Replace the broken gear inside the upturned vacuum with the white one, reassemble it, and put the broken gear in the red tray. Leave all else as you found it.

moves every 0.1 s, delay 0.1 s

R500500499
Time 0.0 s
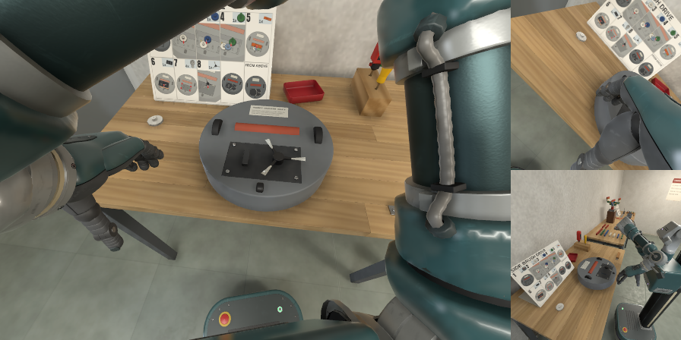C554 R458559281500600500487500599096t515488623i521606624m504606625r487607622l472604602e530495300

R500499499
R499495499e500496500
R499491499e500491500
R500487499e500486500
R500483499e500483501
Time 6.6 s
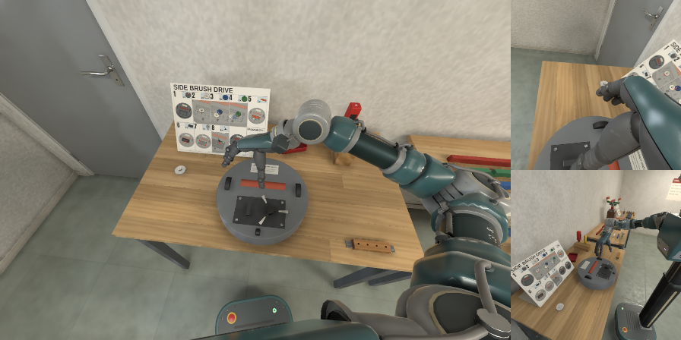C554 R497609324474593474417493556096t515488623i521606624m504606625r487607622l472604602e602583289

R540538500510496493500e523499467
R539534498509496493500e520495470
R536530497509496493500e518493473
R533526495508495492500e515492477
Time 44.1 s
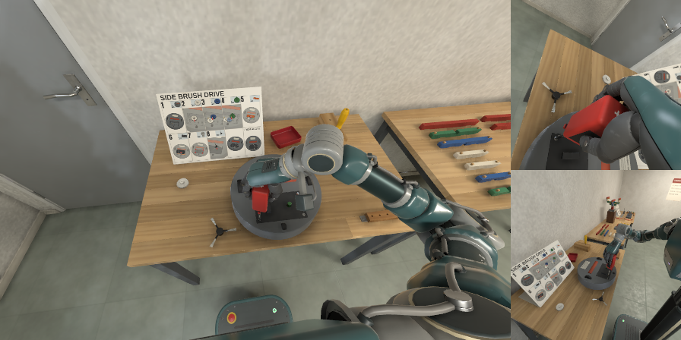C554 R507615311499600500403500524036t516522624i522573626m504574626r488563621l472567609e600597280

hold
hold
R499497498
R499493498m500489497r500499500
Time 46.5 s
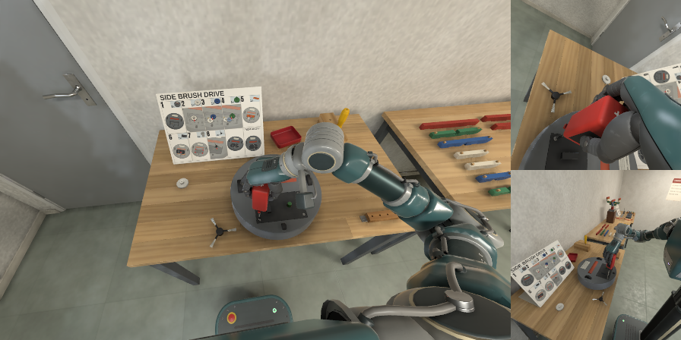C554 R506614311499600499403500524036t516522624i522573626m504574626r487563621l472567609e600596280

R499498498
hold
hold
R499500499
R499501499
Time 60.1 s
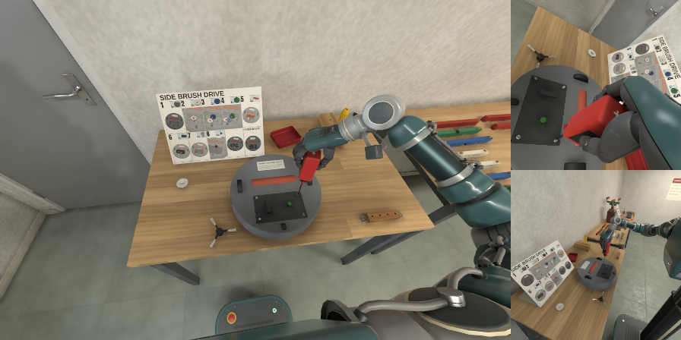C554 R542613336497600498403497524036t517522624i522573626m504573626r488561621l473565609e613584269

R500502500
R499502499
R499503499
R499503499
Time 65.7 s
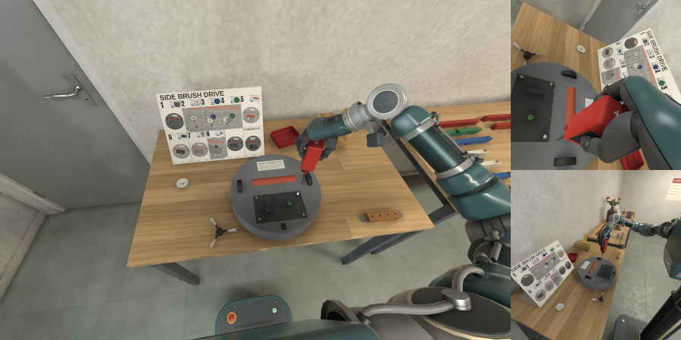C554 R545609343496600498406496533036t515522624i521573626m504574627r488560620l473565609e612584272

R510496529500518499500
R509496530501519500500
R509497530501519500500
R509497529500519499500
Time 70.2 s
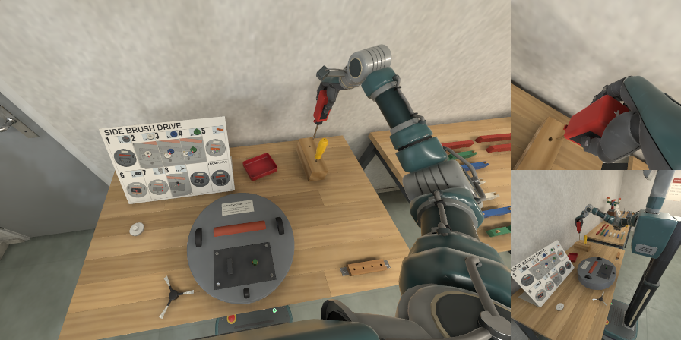C554 R563607395499600501486499599036t515523624i523573626m504574627r488560621l473565609e593584296

R498519500500502500500
R498520500500502501500
R498517500501502501500
R498512499
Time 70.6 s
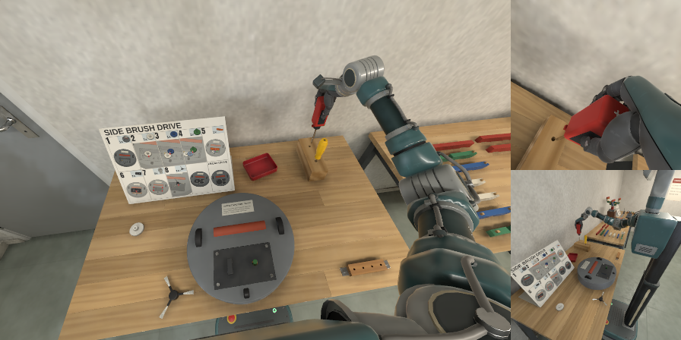C554 R563614396499600501489499599036t515523624i523573626m504574627r488560621l473565609e592587295

R498507499
R499506498
R499504498
hold
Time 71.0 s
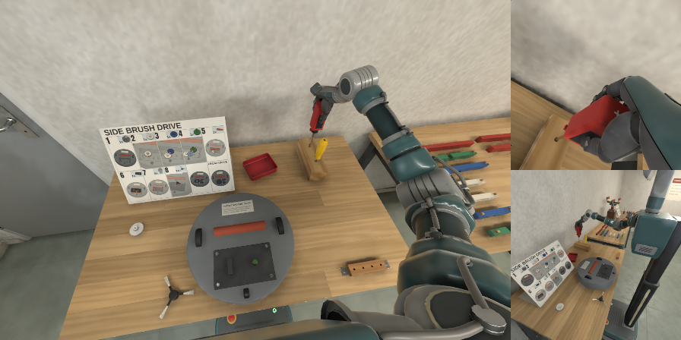C554 R563619396498600501490499599036t515523624i523573626m504574627r488560621l473565609e592589294

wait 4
R499497498
hold
hold
R499500499
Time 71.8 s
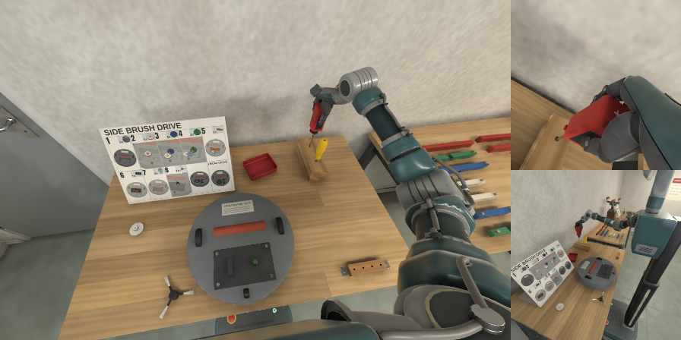C554 R563619396498600501490498599036t515523624i523573626m504574627r488560621l473565609e592589294

R499512499
R498525498
R499531498
R500530499t503524493i499486497m500490497
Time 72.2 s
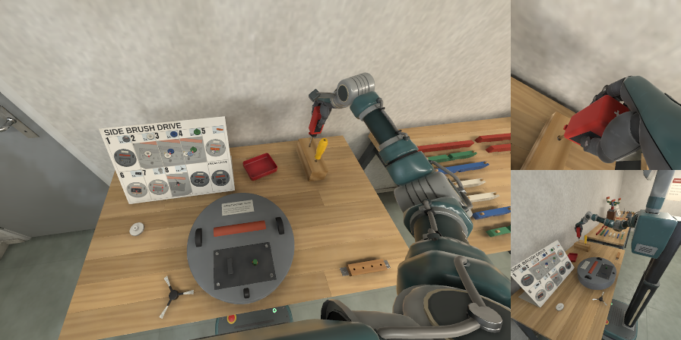C554 R562625396498600501490499599036t515523624i523573626m504574627r488560621l473565609e591591293

R500519498t501508498i500495499m500497499r500500501
R498505498t500499500i500501500m500501500r500501500l500501500
Rt499499500i500501500m500501500r500502500l500502500
Rt499499500i500502500m500502500r500503500l500503500
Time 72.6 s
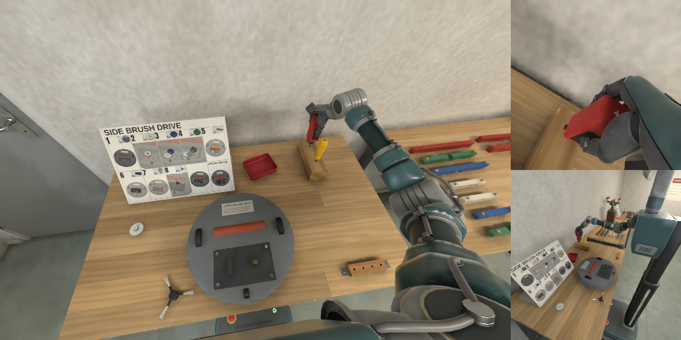C554 R563634396498600501490498599038t515521624i523574626m504575627r488560621l473565609e590594292

Rt500499500i500502500m500502500r500503500l500503500
Rt500494499i500505499m500505499r500507500l500507500
Rt500490500i499508499m500508499r500514501l500516500
Rr500519501l500517500
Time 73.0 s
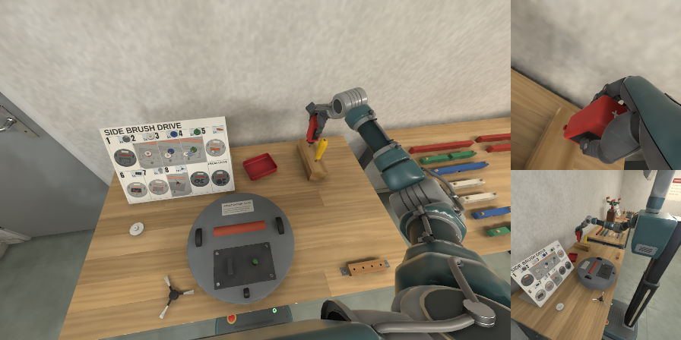C554 R563633396498600502490498599044t515519624i523577626m504578627r487564621l473569609e590594292

Ri499504500m500503499
Ri499501500r500508500
hold
hold
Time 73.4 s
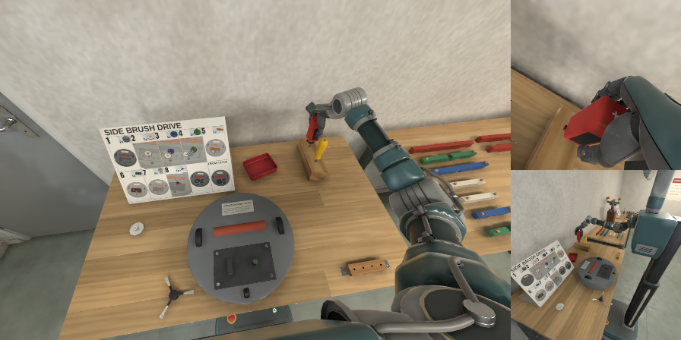C554 R563633396498600501490498599059t515510625i522584626m504584625r487583622l473586609e590594292

hold
R511499500
R523500502
R534502506500499502500
R538506509499498504500
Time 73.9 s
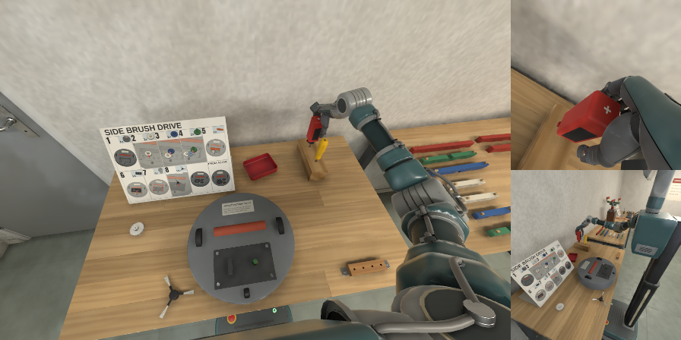C554 R568634397499600501490498599059t515510625i521584626m504584625r487583622l473586609e592593292

R534511504499495508500
R523516496498493511500
R515518487498492512500
R506518481499493512500
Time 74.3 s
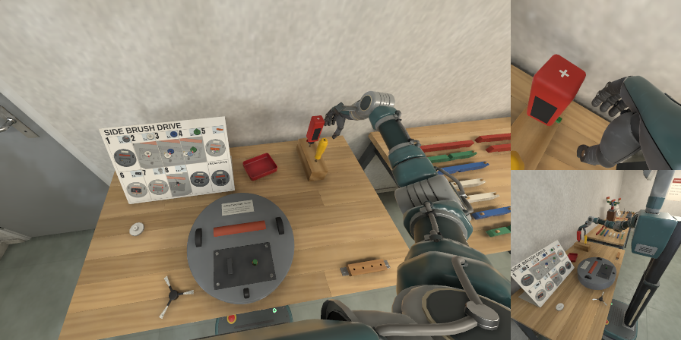C554 R581639398487599498483499599059t515510625i521584626m504584625r487583622l473586609e591591293

R494519478499495509500
R485519479499496506500
R482514486
R485510493
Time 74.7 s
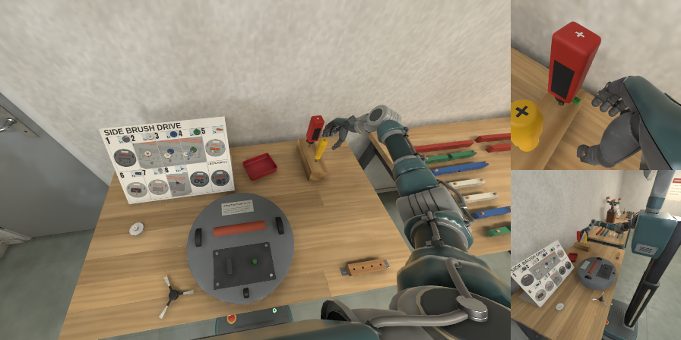C554 R579647390474596495475498597059t515510625i521584626m504584625r487583622l473586609e593596288

R489506497
R492503498
R494501498
Ri501500500
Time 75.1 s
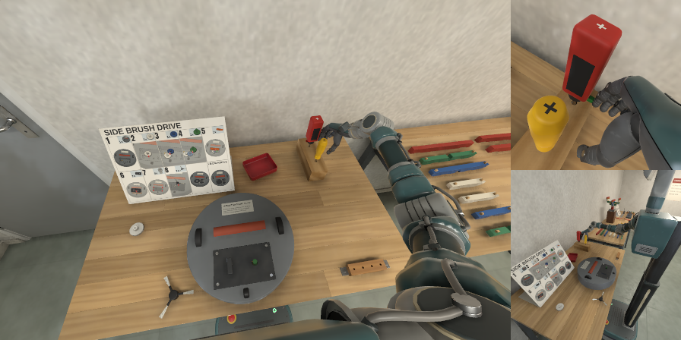C554 R575650389473596495475498597059t515510625i520583625m504584625r487583622l473586609e592598287

hold
hold
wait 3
R500499499
hold
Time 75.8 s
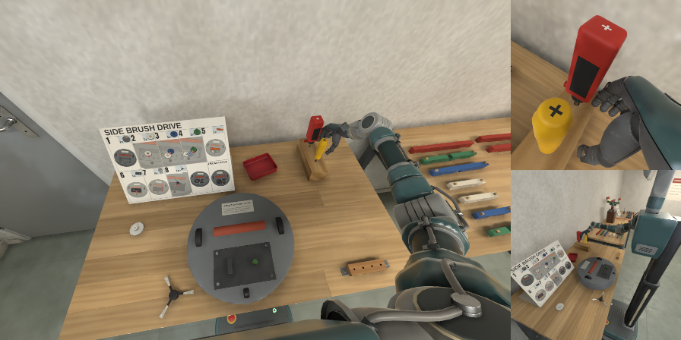C554 R574650389473596495474498597059t515510625i521583625m504584625r487583622l473586609e592599287

hold
hold
R506497499
R513492501
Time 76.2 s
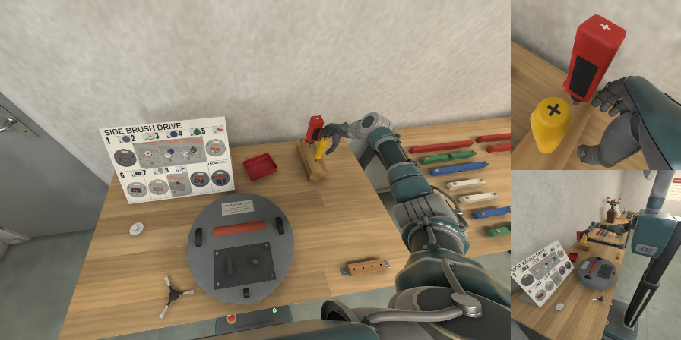C554 R575650389473596495474498597059t515510625i521583625m504584625r487583622l473586609e592599287

R515479501
R511467500
R508458500e512482502
R506455499
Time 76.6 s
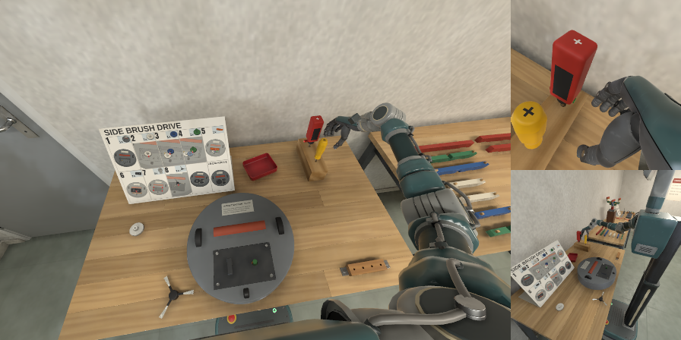C554 R580641390473596495475498597059t515510625i521583625m504584625r487583622l473586609e594595287

R506453499
R505455500
R504460500
R503467499
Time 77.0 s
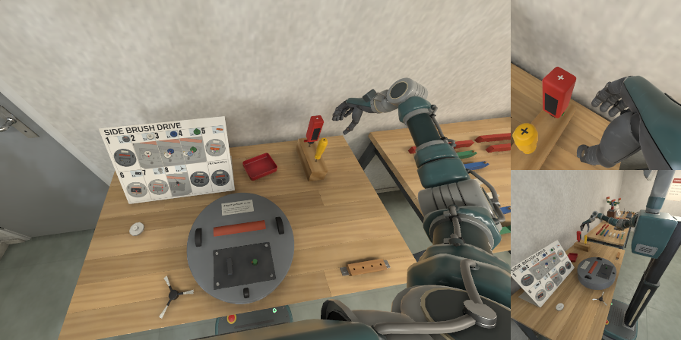C554 R583621390473596495475498597059t515510625i521583625m504584625r487583622l473586609e599587288

R502480498
hold
hold
hold
hold
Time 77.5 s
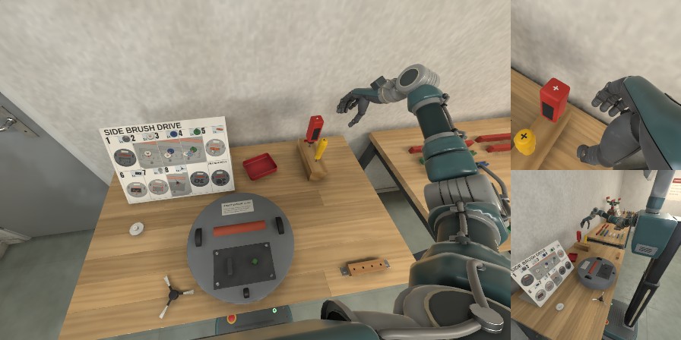C554 R584615390473596495475498597059t515510625i521583625m504584625r487583622l473586609e600584289

hold
R498500499
hold
hold
R499499498
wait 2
Rt500498500i499504500m500495499r500499500
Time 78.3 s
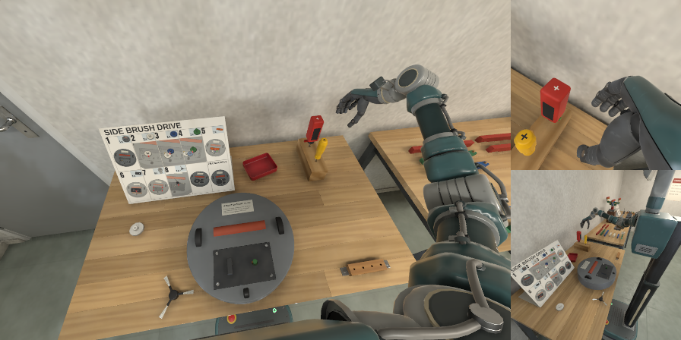C554 R584615390473596495475498597059t515510625i521583625m504584625r487583622l473586609e600584289

Rt500491501i497511501m500479489r500485495l501493500
Rt500484500i495518500m501466472r501465478l503471494
Rt500481498i495517498m502467458r502461459l507453472
Ri497511497m502483464r503474451l505463457
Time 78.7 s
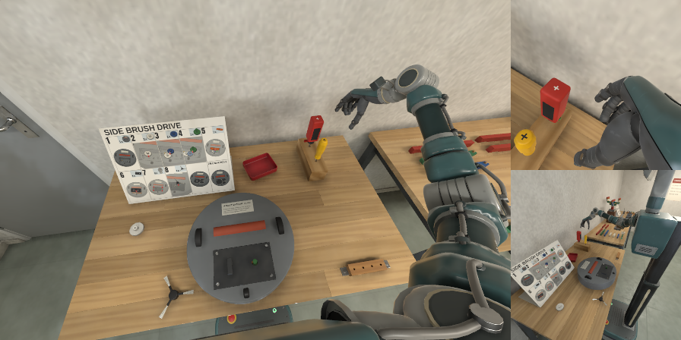C554 R584615390473596495475498597064t515498625i517599626m505555606r488557609l474566607e600584289

Rm501494478l503483460
Rl500499477
Rt501499500m500499496r500501497
Rr500500499l500501497
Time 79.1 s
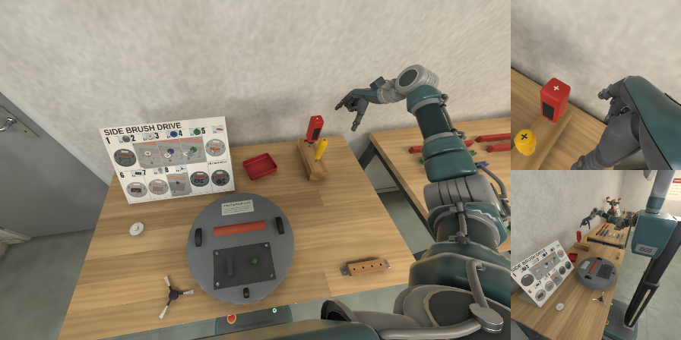C554 R584615390473596495475498597070t515488623i516603625m506544576r490540567l479539562e600584289

Rl500500498 B497503500
Ri500502499 B489509501
B478518502
B467526504
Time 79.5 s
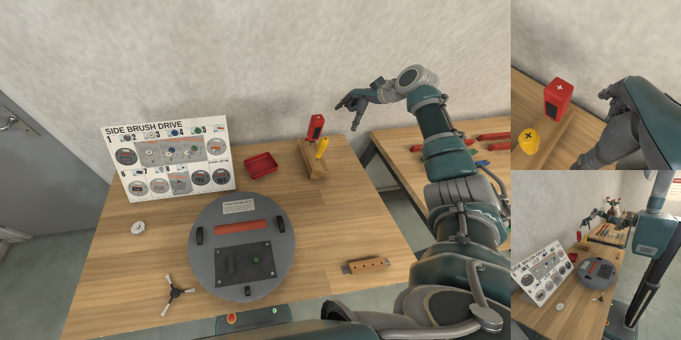C554 R583616390473596494475499597070t515488623i516603625m506544574r490540566l478539560e600584289

B458533504
B453537505
B451539505
B452538505
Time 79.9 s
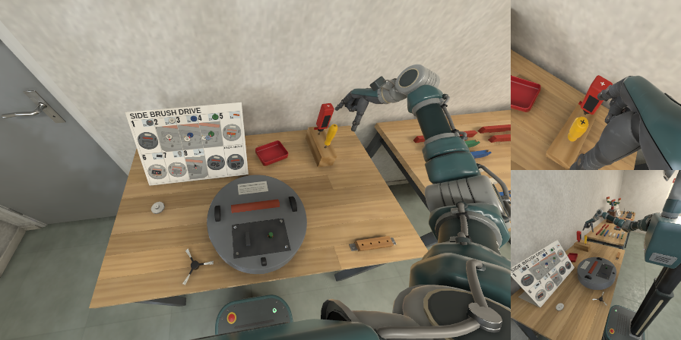C554 R584615390473596495475498597069t515488623i516601625m506544574r490540566l478539560e602584292

B456535504
B462530504
R500500500 B470524503
B479516502
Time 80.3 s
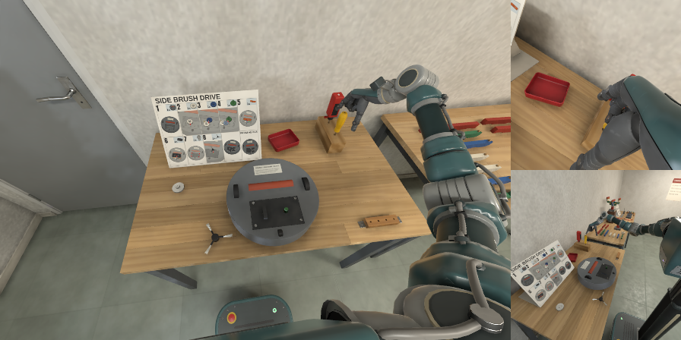C554 R584615391473596495475498597069t515488623i516601625m506544574r490540566l478539560e602584292

B491507501
hold
hold
hold
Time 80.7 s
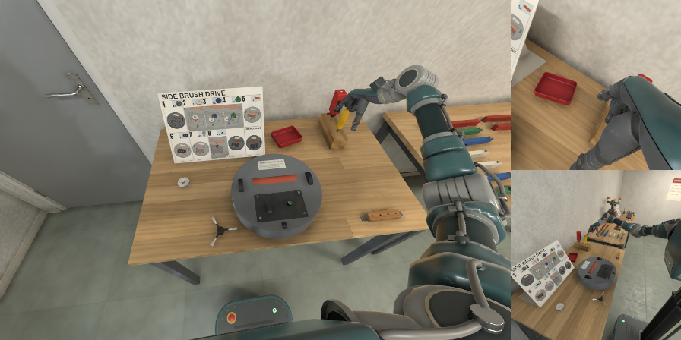C554 R584615391473596495475498597069t515488623i516601625m506544574r490540566l478539560e600584290

hold
hold
hold
hold
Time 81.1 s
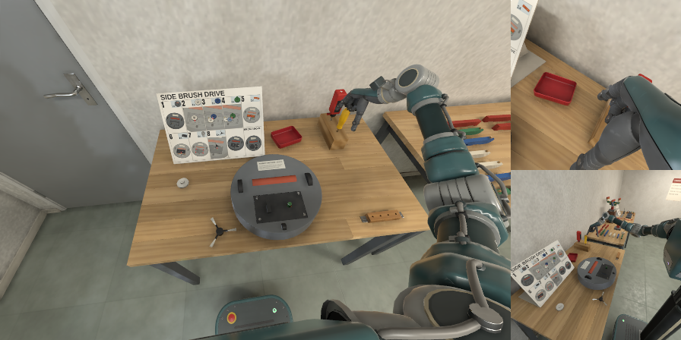C554 R584615390473596495475498597069t515488623i516601625m506544574r490540566l478539560e600584289

hold
hold
R492502492501496499500t500501500i499500500
R484506484502492499500t500507501i500494500
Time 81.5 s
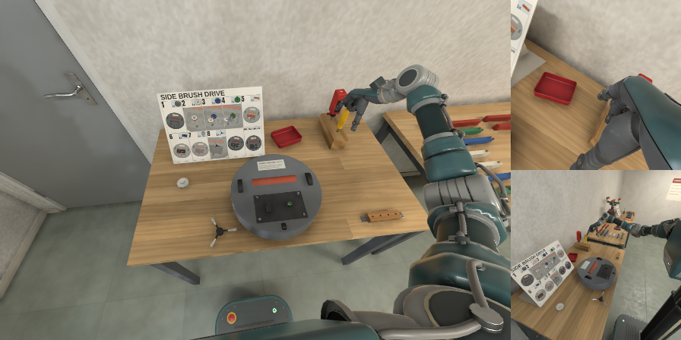C554 R584615390473596495474498597069t515488623i516601625m506544574r490540566l478539560e600584289

R475512475502487498500t500512501i500489500
R469515470503483498500t500514501i500490498
R466516468503481498500t500512495i500490490
R466516467503481497500t499512488i500488482
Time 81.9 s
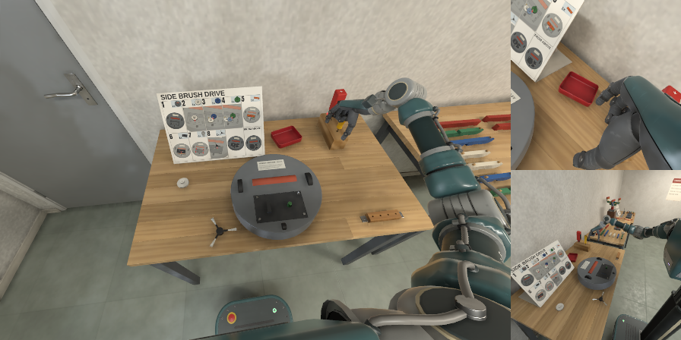C554 R573621380477597493454496589050t516501624i515589624m506544574r490540566l478539560e602588283

R465515467503481497500t500512483i501489485
R464515467503481498500t501510486i501490491
R464515467503481498500t501512492i501490498
R465515466502481498500t501511498i501489500
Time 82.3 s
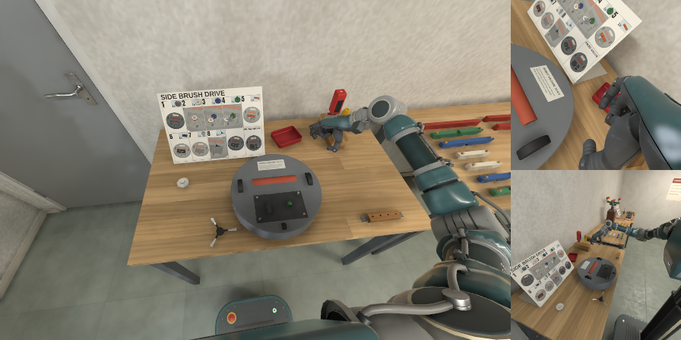C554 R558628366483598492431494572028t516516608i516574608m506544574r490540566l478539560e604593277

R465514466502481498500t501511500i500495500
R465514466503481498500t501505500i500499500
R465514466503481497500t500499499i501497498m500500499r500500499l501500499
R465514467503481497500t499494500i500498500m500499500r499500500l501500500
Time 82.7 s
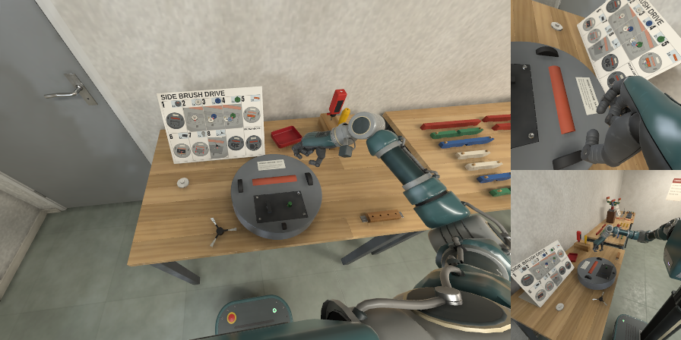C554 R544634352489599493414494550013t517527607i517568608m506544574r490540566l478539560e604597273

R465514467503481498500t500499500m500500501
R465514466503481498500t501503500m500500501r500500501
R465514466503481497500
R465515466503481497500t500502499i501496499m500500499
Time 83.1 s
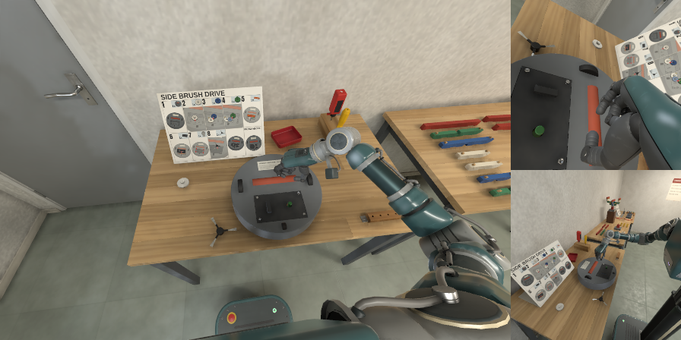C554 R529640338495600495403496523013t517526606i517566608m506543575r490540566l479539560e602601272

R466516467502481498500t500507497i501491496m500500497r500500498l500500498
R469518470502482498500t500501500i500499500m500501500r500501500l500501500
R477518478502486498500i499503501m500500501l500500501
R485516486502490499500t500498502i499505502r500500501l500500501
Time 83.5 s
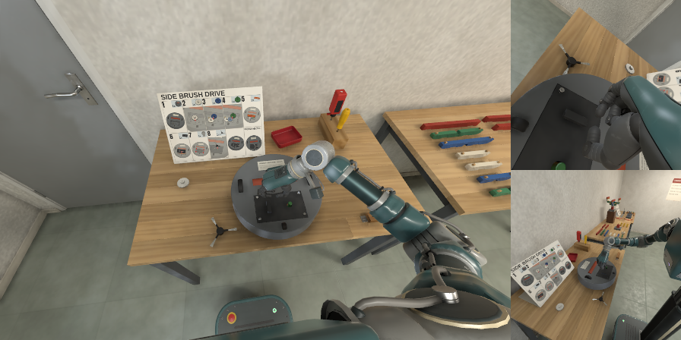C554 R516648326499600498400499496007t518530605i518561607m506544573r490540565l479539559e597606273

R493510493501494499500
hold
hold
hold
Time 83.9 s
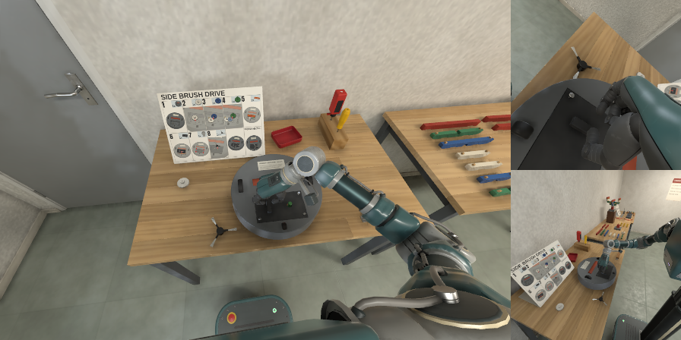C554 R514651324501600499401500489010t517529607i517565608m506543574r490540566l479539560e594608274

hold
R500500499
hold
R500500500
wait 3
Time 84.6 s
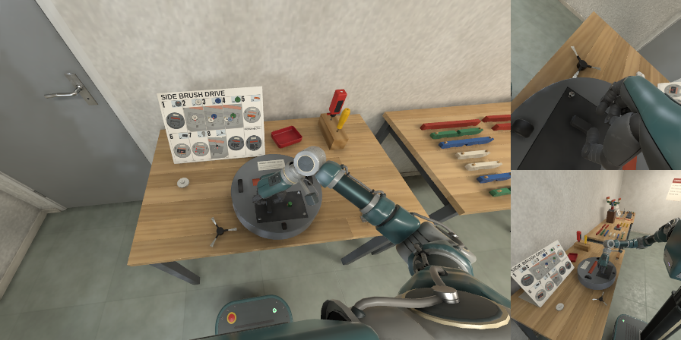C554 R514651324500600499401500489010t517529607i517565608m506543574r490540566l479539560e594608273

R499509499
R499519499
R499520499
R499514499
